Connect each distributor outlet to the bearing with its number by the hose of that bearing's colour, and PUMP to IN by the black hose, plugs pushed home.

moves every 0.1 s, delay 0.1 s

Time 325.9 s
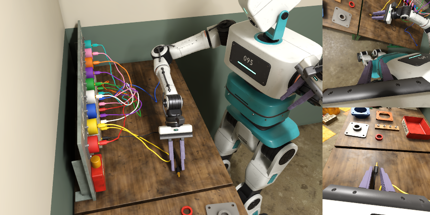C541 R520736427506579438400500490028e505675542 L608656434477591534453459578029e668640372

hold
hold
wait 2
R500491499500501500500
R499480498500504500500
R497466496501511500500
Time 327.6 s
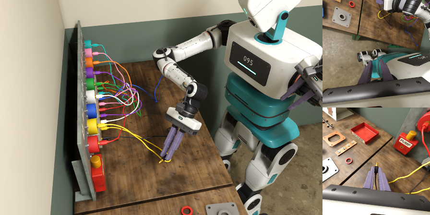C541 R505710422456579458431501573014e507666521 L608656434477591534453459578029e668640372

R470505499497526499500
R463508498494525498500e507503488
R457511497492523498500e505503492
R453513495491518497500
R452516494492512498500
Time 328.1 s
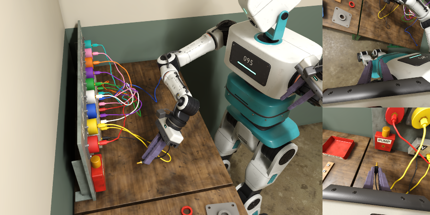C541 R486714421443578475472510595014e512667511 L608656434477591534453459578029e668640372

R455517492495506499500
R461516492
R471511493
R482505495
R492501497
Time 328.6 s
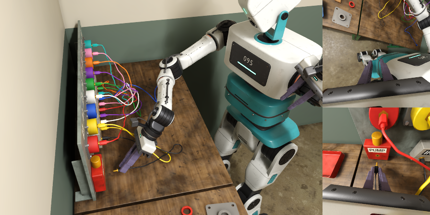C541 R465722417442578476480516597014e514670508 L608656434477591534453459578029e668640372

hold
hold
hold
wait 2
R493501499
R487502498
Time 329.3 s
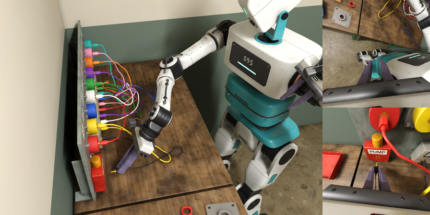C541 R464722417442577475480516597014e514670508 L608656434477591534453459578029e668641372

R487501497499500500500
R491500497499500501500
R492499498
R492499498
R492500498
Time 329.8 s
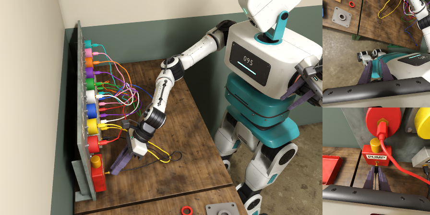C541 R458723416441577475480516597014e515669506 L608656434477591534453459578029e668641372

R492500498
hold
hold
hold
hold
R490499498
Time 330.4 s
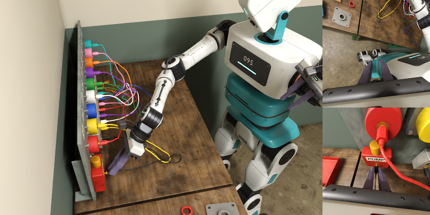C541 R456723415442578475480516597014e516668504 L608656434477591534453459578029e668641372

R484499497
R481499496
R478498496
R476498497
R477498497
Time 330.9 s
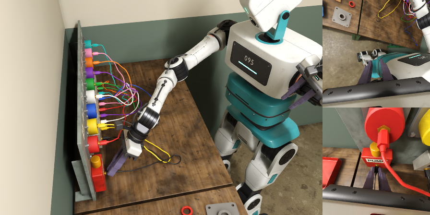C541 R455723414445580476480516597014e519666500 L609656434477591533453459578029e668641372

hold
hold
hold
hold
R487498499
R494498500e491502512
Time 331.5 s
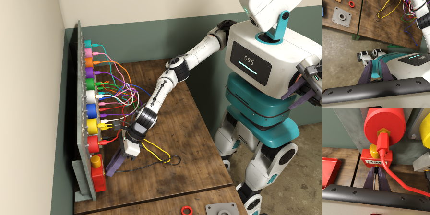C541 R454723414445580476480515597014e520666499 L609656434477591533453459578029e668641372

R498499501
R500499501499500503514
R500499501
hold
R501499501
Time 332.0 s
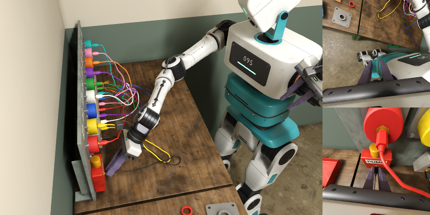C541 R454723414442578475479516596014e517667503 L608656434477591534453459578029e668640372

hold
hold
hold
hold
hold
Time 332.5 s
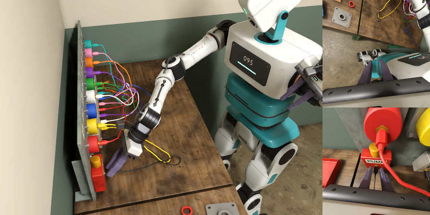C541 R454722415442577475480516597028e517667503 L608656434477591534453459578029e668640372

R506492502
R515483505500500499500
R530477510501500499500
R545477514502500498500
R554480517504500497500e491495514
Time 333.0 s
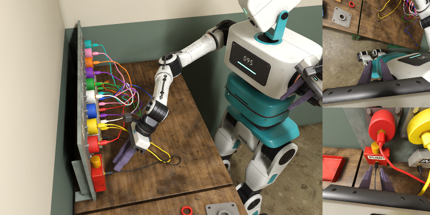C541 R464715418442578475479516597028e513666508 L608656434477591534453459578029e668640372

R557485519505500496500
R556489526506502496500
R551491535506506495500
R543492544506509494500e495498509
R535493552505512493500e489483515
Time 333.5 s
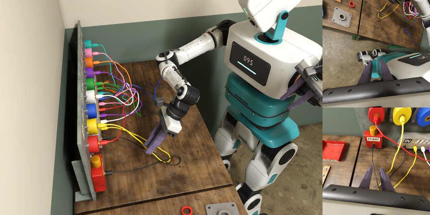C541 R492708432447583484485509598028e510666514 L608656434477591534453459578029e668640372

R527493558505515493500e485470521
R522494562505516493500e484465528
R516497564504517493500e485462534
R511500564503517493500e488461540
R506501564502517494500e491466545
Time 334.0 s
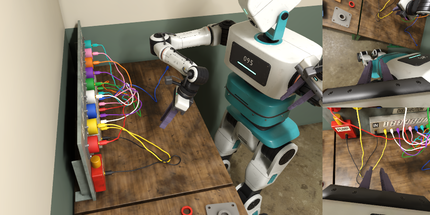C541 R505705464455589503513504599028e503652527 L608656434477591534453459578029e668641372

R503503565501516495500e494483549
R501505565501515495500e497498553
R498505564500515495500e501502558
R495507563500515496500
R494508562500515496500
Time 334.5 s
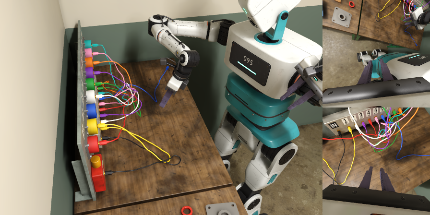C541 R505707498464592513540502592028e500644555 L608656434477591534453459578029e668641372

R493509562500514497500
R492508562500514498500
R493508562500515498500
R495508561500515499500
R496508561500516499500
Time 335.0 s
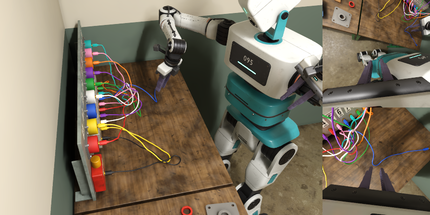C541 R502711532473594520563501578028e512648590 L608656434477591534453459578029e668641372

R498508562500517500500
R500508562501518500500
R502508563502519500500
R504508562502521501500
R506507562502522502500e549500524
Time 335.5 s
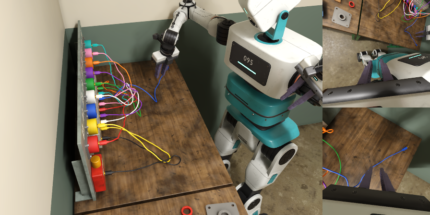C541 R502716566482594528585500553028e539648615 L608656434477591534453459578029e668640372

R509508562503523501500e545501518
R511508562505524501500e538500513
R512510558507526501500e528498509
R513511553508527501500
R513512545509526500500
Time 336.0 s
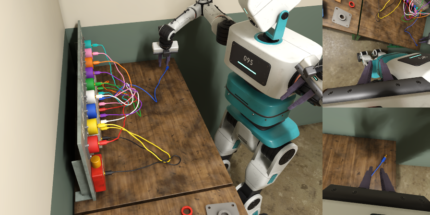C541 R508721598496591541600500509028e562648624 L608656434477591534453459578029e668640372

R513512535509523500500
R509509522507517500500
R506506511505511499500
R503503504503506499500
hold
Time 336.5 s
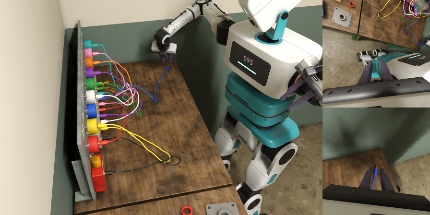C541 R513726612512585551597500476028e561647624 L608656434477591534453459578029e668640372

R500500500
hold
hold
R500506499500501500500
R500512498500503500500
R500518498500504500500
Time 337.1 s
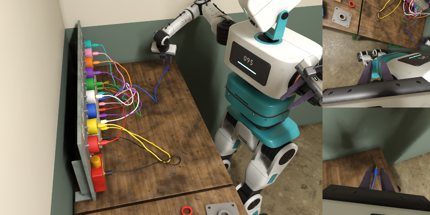C541 R513728612514585551597500474028e560647623 L608656434477591534453459578029e668640372

R500522499500503500500
R500518499
R500511499
R500505500
hold
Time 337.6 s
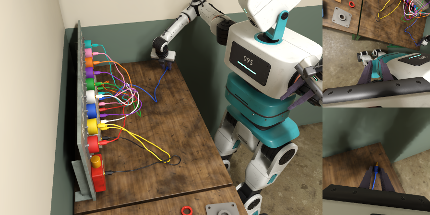C541 R513736611515585551596500471028e555647622 L608656434477591534453459578029e668640372

R500500500
R500500499500500500472
hold
hold
hold
hold
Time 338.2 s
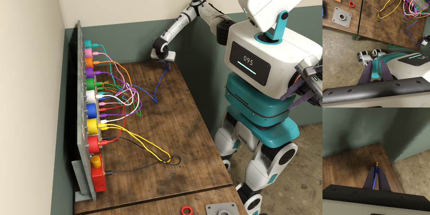C541 R513736611515585551596500471014e554647622 L608656434477591534453459578029e668640372

hold
R499490500498498501500
R498480497497495501500e518500506
R494471489494487501500e521502505
R489467480492479501500e521502504
R487471469492476501500
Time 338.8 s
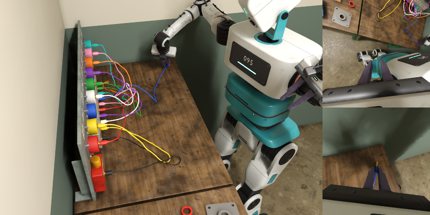C541 R512729609509588547598500481014e561647624 L608656434477591534453459578029e668640372

R486478460492474500500
R487484453494474499500
R489488448495475499500
R490490445496477499500
R491491445497478499500
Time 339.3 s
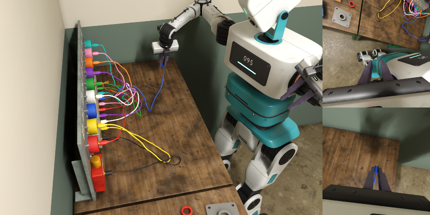C541 R505717587489593535596501528014e558648623 L608656434477591534453459578029e668640372

R493491445498478499500
R494490445498479499500
R494488445499480499500
R495487446499480499500
R495486446499480500500e459495467 Le499500500
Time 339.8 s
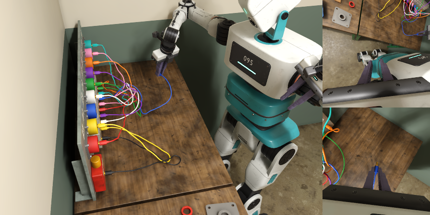C541 R501711557479594526577500563014e535648612 L608656434477591534453459578029e668640372

R496484447500480500500e461491463
R496482447500481500500
R497481447500482501500
R497479448500482502500
R497479449500482502500e478485458
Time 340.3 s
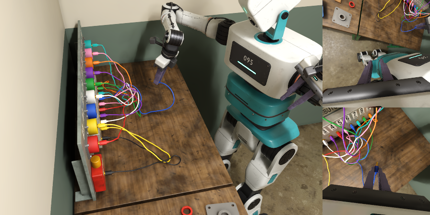C541 R499702528471594517550500587014e514645592 L608656434477591534453459578029e668640372

R495479449500482502500e483478459
R493479448500482503500e487477458
R488479449500482504500
R484481450500482504500
R477483451500483505500
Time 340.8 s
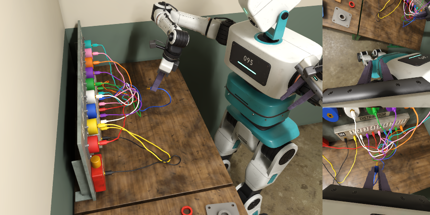C541 R495691500462592507518500598014e504635569 L608656434477591534453459578029e668641372

R472485453500484507500
R466488456499485508500
R461491459498486508500e499497482
R457495464498488507500e499500485
R454498468498490506500e498507485
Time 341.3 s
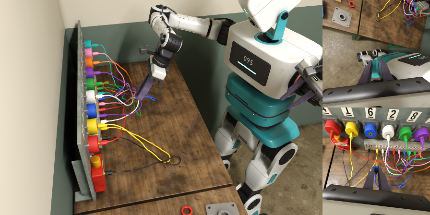C541 R479683475452588495488500599014e502632553 L608656434477591534453459578029e668640372

R455505478e497513487
R458510488499498502500e498511491
R468509494
R480506497
R490503499
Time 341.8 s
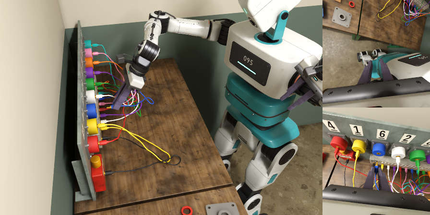C541 R457685464448585489479500598014e501636546 L608656434477591534453459578029e668641372

hold
hold
hold
hold
hold
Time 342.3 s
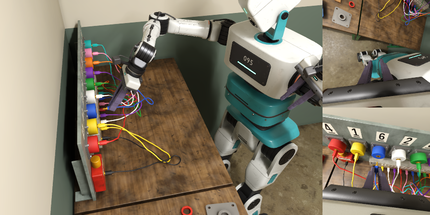C541 R455686464448584489479500598014e501637546 L608656434477591534453459578029e668641372

hold
R500500501
hold
hold
hold
R493502499500501500500
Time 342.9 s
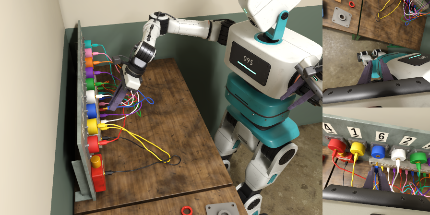C541 R455686464448585489479500598014e501637546 L608656434477591534453459578029e668641372

R487503497
R487502497
R490500497500500500500
R492500498
R492500498
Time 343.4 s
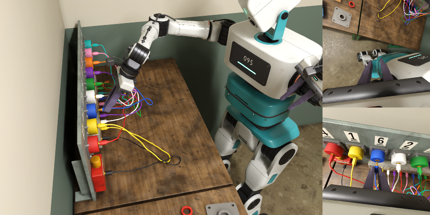C541 R449687463448585489480500598014e501638544 L608656434477591534453459578029e668641372

R492500498
R492499498
hold
hold
R496500500
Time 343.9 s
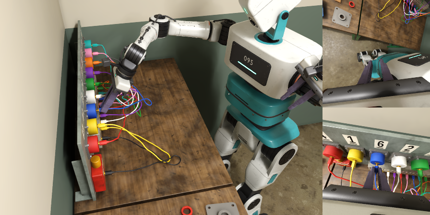C541 R446687463449585490480500598014e501638542 L608656434477591534453459578029e668641372

hold
R496500500
R491499499
R486499497
R482499497
R479499496
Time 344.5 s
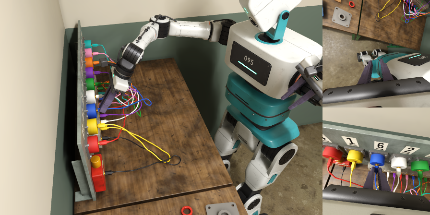C541 R445687462450586490480500598014e501638540 L609656434477591534453459578029e668641372

R481498497
R479498496
hold
hold
hold
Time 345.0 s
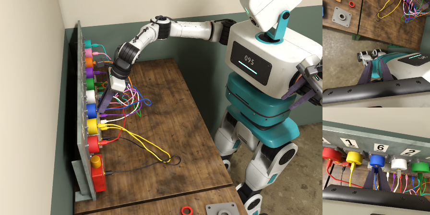C541 R444687462452587491480499598014e501638537 L609656434477591534453459578029e668641372

R488499498
R495499500
R498499500e499498509
R501500501499500503514e500496507
Re500498504
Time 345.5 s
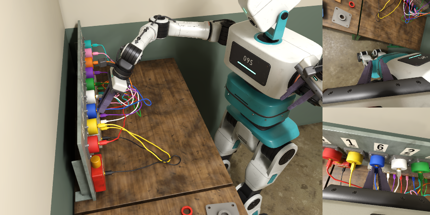C541 R444687462449585490480500598014e501638540 L608656434477591534453459578029e668641372

hold
hold
R501499501500501500500
hold
R500500499
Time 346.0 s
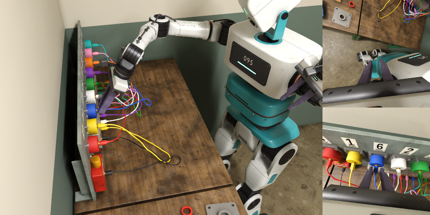C541 R444686462448585490480500598028e501637541 L608656434477591534453459578029e668641372

hold
hold
hold
R504491501
R511481502
R525471505
